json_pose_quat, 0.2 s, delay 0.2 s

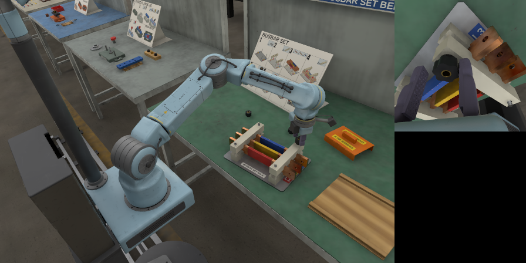R 584 -249 104, 0 0 -100, -48 -88 0, 42. Camera -119 -666 824, 42 65 -63, 78 -62 -12
{"arm": {"position": [0.584, -0.249, 0.104], "rotation": [0.000, -0.969, 0.247, -0.002], "gripper": 0.042}}

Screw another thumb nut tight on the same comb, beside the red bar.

{"arm": {"position": [0.583, -0.251, 0.115], "rotation": [0.000, -0.970, 0.243, -0.002]}}
